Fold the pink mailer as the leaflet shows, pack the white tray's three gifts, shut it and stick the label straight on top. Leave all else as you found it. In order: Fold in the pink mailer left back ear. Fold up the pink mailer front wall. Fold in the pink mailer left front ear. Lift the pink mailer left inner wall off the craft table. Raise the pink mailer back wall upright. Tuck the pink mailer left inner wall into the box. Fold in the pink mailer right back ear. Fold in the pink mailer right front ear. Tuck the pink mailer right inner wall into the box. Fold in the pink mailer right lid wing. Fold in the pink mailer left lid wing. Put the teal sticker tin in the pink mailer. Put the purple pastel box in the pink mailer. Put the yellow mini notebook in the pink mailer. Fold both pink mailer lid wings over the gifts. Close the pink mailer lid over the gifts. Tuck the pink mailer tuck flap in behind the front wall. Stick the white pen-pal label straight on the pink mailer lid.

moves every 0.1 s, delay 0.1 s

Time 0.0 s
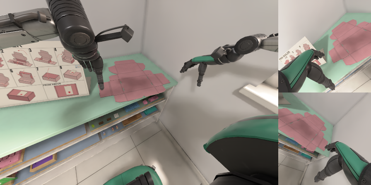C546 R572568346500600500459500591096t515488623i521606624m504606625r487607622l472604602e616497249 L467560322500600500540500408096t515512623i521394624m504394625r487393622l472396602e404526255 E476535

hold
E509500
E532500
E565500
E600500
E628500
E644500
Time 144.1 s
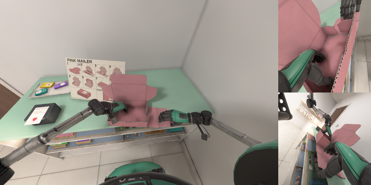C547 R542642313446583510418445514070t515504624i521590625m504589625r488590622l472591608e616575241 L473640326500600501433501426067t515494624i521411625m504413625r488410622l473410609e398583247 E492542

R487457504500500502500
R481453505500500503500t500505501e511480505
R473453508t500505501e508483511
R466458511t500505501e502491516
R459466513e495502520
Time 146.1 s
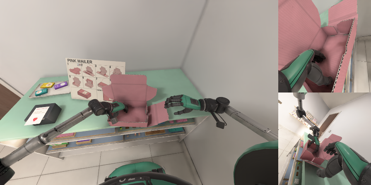C547 R549613318437577513425436515070t515505624i521590625m504589625r488590622l472591608e619570235 L473640326500600501433501426067t515494624i521411625m504413625r488410622l473410609e398583248 E492542

hold
hold
R510518498499500495500
R518536496498501492500
R516544495498501491500e499502501
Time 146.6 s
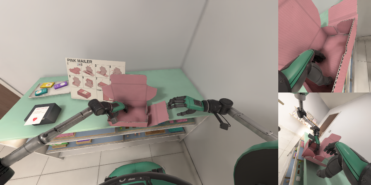C547 R552615317438578512424437515070t515504624i521590625m504589625r488590622l472591608e619571234 L473640326500600501433501426067t515494624i521411625m504413625r488410622l473410609e399583248 E492542

R506538497499500492500
R488521501499499496500
R472504504500499502500
R465490508501498507500
R462487509501497510500
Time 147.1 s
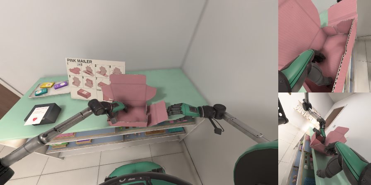C547 R552629317444582511419443516070t515504624i521590625m504588625r488590622l472591608e617574236 L473640326500600501433501426068t514495624i521411625m504413625r488410622l473410609e398583248 E492542

R462482514502496512500e484519514
R463485513502496513500e481521516
R463490512502496512500e478522517
R462495511502496510500m500501500e476523517
R462500510501495507500e476519519
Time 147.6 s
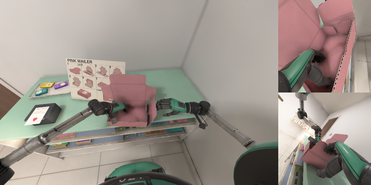C547 R533622322429569509431428509070t515504624i521589625m504589625r488590622l472591608e608585243 L473640326500600501433501426068t514495624i521411625m504413625r488410622l473410609e398583248 E492542

R463506509500495504500e477516521
R466511508500495501500
R471514507500495500500i500501500
R482510505
R492505503m500501500
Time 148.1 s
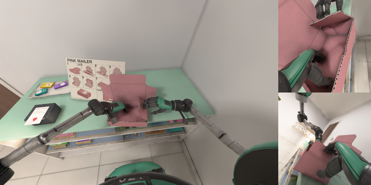C547 R515625325423564503436423502070t515504624i521589625m504589625r488590622l472591608e596592253 L473640326500600501433501426068t514495624i521411625m504413625r488410622l473410609e398583247 E492542

hold
hold
hold
hold
R494503501500500492500t500503500i500498500m500497501r500497500l500495501
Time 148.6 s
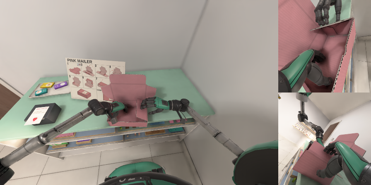C547 R513626326423564502436423502070t515504624i521590626m504590625r488590622l472591608e595593254 L473640326500600501433501426068t514495624i521411625m504413625r488410622l473410609e398583247 E492542

R489505502499499485500t500505500i500496500m500495501r500495500l500492501
R489505502499499480500t500505500i500495500r500495500
R493505502500499480500t500505500i500495500m500495500r500495500l500495500
R495506501500500481500t500504500i500495500m499500500r500495500l500496500
R497506501499500482500t500504500i500495500m500501500r500495500l500496500
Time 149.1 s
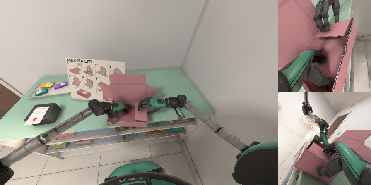C547 R510628326440580501420440501060t515510624i521584625m504585625r488584622l472583609e599589258 L473640326500600501433501426068t514495624i521411625m504413625r488410622l473410609e398583247 E492542

R498506501499500482500t500504500i500501500r500495500l500496500
R499505501500500483500t500504500i500501500r500495500l500496500
R499505500500500484500t500504500r500495500l500496500
R499505500500500485500t500504500r500501500l500495500
R499506500499500485500t500504500r500501500l500495500
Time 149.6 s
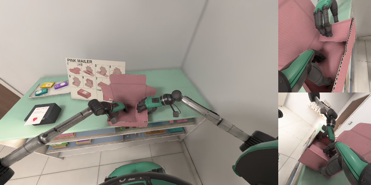C547 R510631326466594501406466501054t515516624i521583625m504586625r488578622l472576609e601583265 L473640326500600501433501426068t514495624i521411625m504413625r488410622l473410609e398583248 E492542

R500506501499500485500t500504500l500495500e498491515
R500505501500500485500t500504500l500495500
R500504501500500486500t500504500l500495500
R500504501500501489500t500503500l500495500
R502503501499501492500t500503500l500499500
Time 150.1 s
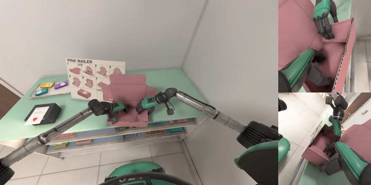C547 R511634326490600501400490501048t515522624i521584625m504586625r488579622l472568609e600580272 L473640326500600501433501426068t514495624i521411625m504413625r488410622l473410609e399583248 E492542

R503503501499500495500t500503500
R503502501t500503500
R503502501500500499500t500503500
R504502500500500499500t500503500
R505502500499500498500t499503500
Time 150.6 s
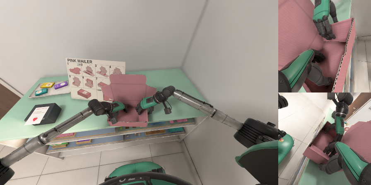C547 R512634326498600500400498502044t516526624i521584625m504586625r488580622l472568609e599579274 L473640326500600501433501426068t514495624i521411625m504413625r488410622l473410609e399583248 E492542

R505502501t499503500
R503502501t500503500
R502502501t500503500l501498500
Rt500503500
Rl500498500
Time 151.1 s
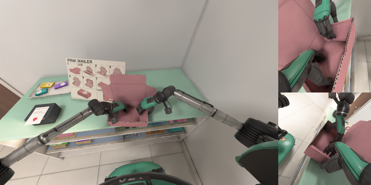C547 R513635326500600500400500501039t515531624i521583625m504586625r488580622l472570610e599579274 L473640326500600501433501426068t514495624i521411625m504413625r488410622l473410609e399583248 E492542

Rt500502500l500499500
Rt500503500
Rt500503500
Rt500503500
R501502500t500503500
Rt500504500i500488500m500489500r500489500l500490500
Rt500509499i502493502m499493503r499490500l499489500
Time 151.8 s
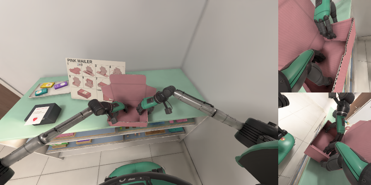C547 R513635326500600500400500501033t515536625i521583625m504585625r488579622l472570610e599579274 L473640326500600501433501426068t514495624i521411625m504413625r488410622l473410609e399583248 E492542

Rt501514496i501493501m499493502
Rt502516494i501493501m499492501r500497500l501494499
Rt501513495i500491500m500489500r500495500l501494499
Ri500492500m500489499
Rt500514495i499491500m501489499r500496500
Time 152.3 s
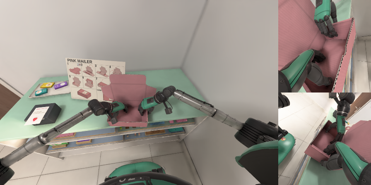C547 R513635326500600500400500501020t515538625i522572628m503572628r487570622l471565610e599579274 L473640326500600501433501426068t514495624i521411625m504413625r488410622l473410609e398583248 E492542

R501501501
hold
Rt498503499
Rt498506498
Rt499509497
Rt500515495r500496500l501495499
Rt502508498i499484496m500490496r501497499l501496499
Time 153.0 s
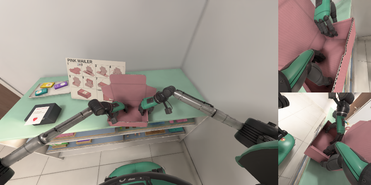C547 R513635326500600500400500501019t514535625i522569628m504569629r487568623l471562610e599579274 L473640326500600501433501426068t514495624i521411625m504413625r488410622l473410609e399583248 E492542

Rt503522492i498476493m501485494r501494498
Rt505535483i498470489m501482492r501493498l502495499
Rt505541478i498470488
R502502501i498472489m501485494l501497499
Rm501489496r500497499l500497499
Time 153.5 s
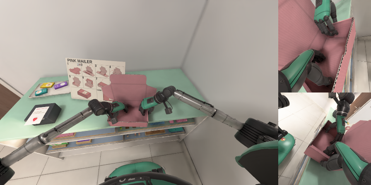C547 R514635326500600500400500501005t515539624i522559626m504560625r488562621l472559609e599579274 L473640326500600501433501426068t514495624i521411625m504413625r488410622l473410609e399583248 E492542

Rt504533482i496482493m500492497r500497499l500497499
R499501499500500500500
R499501500
hold
hold
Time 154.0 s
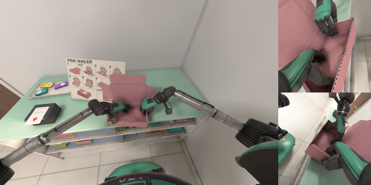C547 R514635326500600500400500502003t515540624i520558626m504559625r487560621l471558609e599579273 L473640326500600501433501426068t514495624i521411625m504413625r488410622l473410609e398583248 E492542

hold
Ri500481492m501491495r500497499 L498492499t501489500i500506500m500505500r500509500l500507500
L497476500t502476498i500513500m500509500
L497456502t503464494i499519499m500513499
L498448501500501500500t503465490i499521497m500515498r500507500l500506500
L496454500500508500500t499508502i500500501m500500501r500502500l500502500
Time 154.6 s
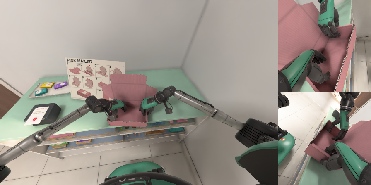C547 R514635326500600500400500502003t516540624i524558626m504559624r487559620l472558609e600579273 L473631326500600500433500426034t516472623i521424625m504421625r488419622l473417609e397581248 E492542

L492468501500516500500t498517505i501498501m500501501r500505500l500505500
Rt502533482i496481492r501497499 L487483501499525500500m500502501r500507500l500507500
L483492502499531500500
L482496502499534500500
L482497502500535499500
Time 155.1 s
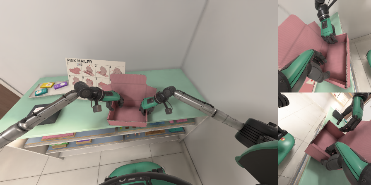C547 R514635326500600500400500502003t516540624i523559626m504559624r488559620l472558609e599579273 L468617326499600500414500450032t515476624i521429625m504429625r488428622l473426609e392573251 E492542

L483499501500534499500
L483502502500531500500
L486516503499521500500
Rt501533482m501490496 L490530504499511500500
L495539502
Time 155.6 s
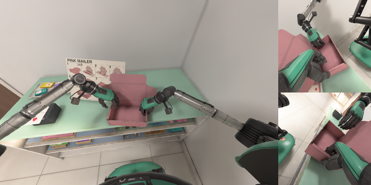C547 R514635326500600500400500502003t516540624i522559626m504559624r488559620l472558609e599579273 L459618327500600501400500500032t515476624i521429625m504430625r488429622l473427609e395571257 E492542

L498536501
L500523500
L500509500
hold
hold
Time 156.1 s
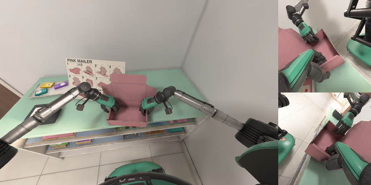C547 R514635326500600500400500502003t515540624i522559626m505559625r488559620l472558609e599579273 L458632328500600500400500503032t515476624i521429625m504430625r488429622l473427609e398576257 E492542

hold
Lt500498500i500502500m500502500r500504500l500502500
Lt500496500i500504500m500505500r500506500l500505500
Lt500496500r500506500
Rt500532482i498482492m500490494r500496499l502498500 Lt500496500i500504500m500505500r500506500l500505500
Lt500497500i500504500m500505500r500506500l500505500
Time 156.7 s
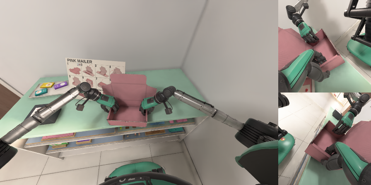C547 R514635326500600500400500502003t515540624i522559626m505559625r488559620l472558609e599579273 L458632328500600500400500503025t515473624i521433625m504434625r488434622l473431609e398576257 E492542

Lt500497500i500504500m500505500r500506500l500505500
Lt500497500i500504500m500505500r500506499l500505500
Lt500496500i500504500m500505500r500506499l500505500
Ri497482493m500490495r501495498l501497499 Lt500496500i500504500m500505500r500501499l500505500
Lt500496500i500504500m500505500l500505500
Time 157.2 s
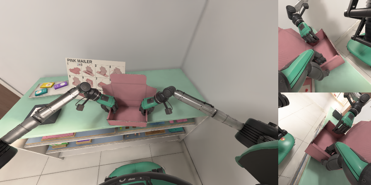C547 R514635326500600500400500502003t515541623i523559626m504559624r488559621l473558609e599579273 L458632328500600500400500503013t515468624i521439625m504441625r487442622l472439609e398576257 E492542

Lt500496500i500504500m500500499l500505500
R500500500 Lt500501500i500505500m500499499l500505500
Lt500501500i500505500l501500500
Rt500531483m501489495l501497499 Lt501492498i500503499m500503500l501502499
Lt502477492i499509496m500507498r500502499l501503499
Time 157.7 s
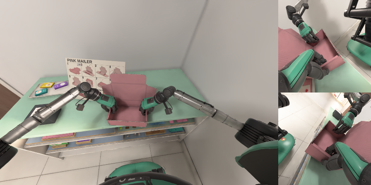C547 R513635326500600500400500501003t515541623i521559626m504559624r488559621l472557609e599579273 L458632328500600500400500503009t515467625i521444626m504442625r487442621l472444610e398575257 E492542

Lt504466484i498516492m501510496r500503499
Lt504464482i498518491m501510495r501504499
Li499519491m501511495l501504499
Lt505465482
hold
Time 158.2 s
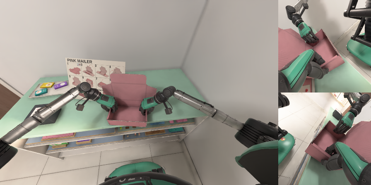C547 R514635326500600500400500501003t515541623i521559626m504559624r488558621l472557609e599579273 L458632328500600500400500504004t515463624i519445625m504444625r488443621l472444610e398575257 E492542

Li493517492r500503499l501504499
hold
Rt499531483i499482493r500494497 L500500499500499500500
R500500502500498500500 L500500498500497500500
R500500504500496500500 L500500497500495500500
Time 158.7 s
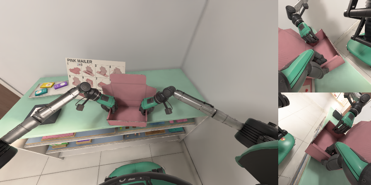C547 R514635326500600500400500501003t515541623i522559626m504559624r488558620l472558609e599579273 L458632327500600500400500503004t515463624i523445625m504445625r488444621l472444610e398575257 E492542

R500500506500495500500 L500500495500494500500
R500500505500495500500 L501500495500494500500
R500500505500495500500 L501500494500494500500
R500500505500495500500 L501500495500494500500t505464481r500504499l502505498e493497493
hold
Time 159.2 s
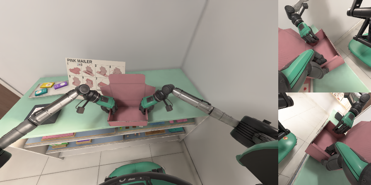C547 R514635328500600500400500493003t515540623i523559626m504559624r487558620l472557609e597579276 L458632325500600500400500495004t515464624i523445625m504445625r488444621l472444610e396576254 E492542

Ri497483494r501495498 L500500499
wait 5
Lm500510494r501505498l503504499
Rt498531484m501489494
hold
hold
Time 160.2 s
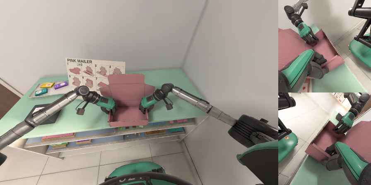C547 R514635329500600499401500490003t514540623i522559627m504559624r488558620l472557609e596579276 L458632324500600500400500493004t515463624i523445625m503445625r488444621l473445610e395575253 E492542

B500503500
B502512500
B503524500
B505537500
B506549500
